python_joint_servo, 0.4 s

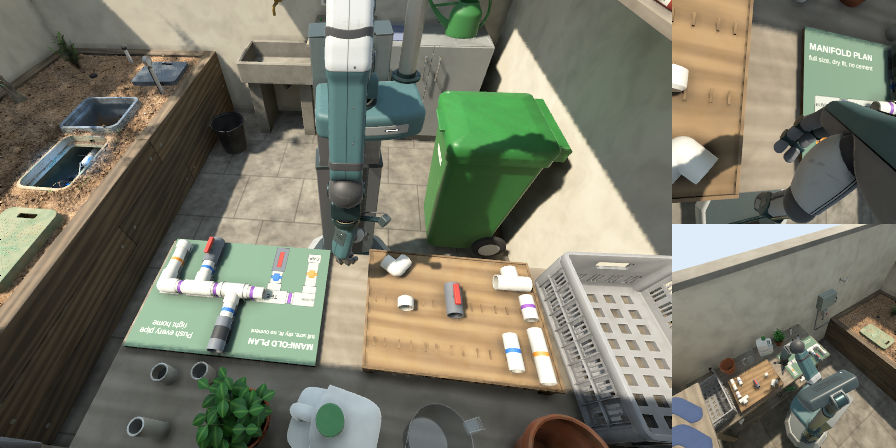R joints 5 38 124 17 41, 428 0 1044, -41 44 -80, 55 -58 -60, 46, tips 15 16 124, 24 77 125, 7 77 125. Torso joints 877. Base. Camera 877 -55 1732, -61 0 -79, 2 100 -2
arm.servo_j([0.092, 0.662, 2.173, 0.304, 0.720])
arm.gripper.move(0.046)
arm.move_thumb(0.015, 0.016, 0.124)
arm.move_index(0.024, 0.077, 0.125)
arm.move_middle(0.007, 0.077, 0.125)
torso.move(0.877)
base.move(0.000, 0.000, 0.000)

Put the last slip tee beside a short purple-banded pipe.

arm.servo_j([-0.216, 0.714, 2.018, 0.409, 0.754])
arm.move_thumb(0.015, 0.017, 0.125)
arm.move_index(0.024, 0.078, 0.125)
